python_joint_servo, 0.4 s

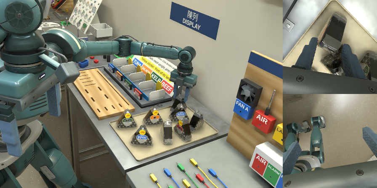R joints 165 58 -125 99 -49 116 -142, 324 -331 413, 0 0 -100, 0 -100 0, 110. L joints 72 60 -65 74 79 -96 84, 511 451 83, 0 0 -100, 96 -29 0, 43. Torso joints 385. Base. Camera 591 -670 725, -20 84 -50, 96 27 7
right.servo_j([2.882, 1.012, -2.189, 1.728, -0.861, 2.017, -2.472])
right.gripper.move(0.110)
left.servo_j([1.249, 1.050, -1.136, 1.290, 1.373, -1.674, 1.470])
left.gripper.move(0.043)
torso.move(0.385)
base.move(0.000, 0.000, 0.000)

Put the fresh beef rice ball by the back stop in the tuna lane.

right.servo_j([2.882, 1.012, -2.189, 1.729, -0.861, 2.017, -2.472])
left.servo_j([1.243, 1.049, -1.137, 1.289, 1.371, -1.667, 1.469])
left.gripper.move(0.040)
base.move(0.000, 0.000, -0.001)
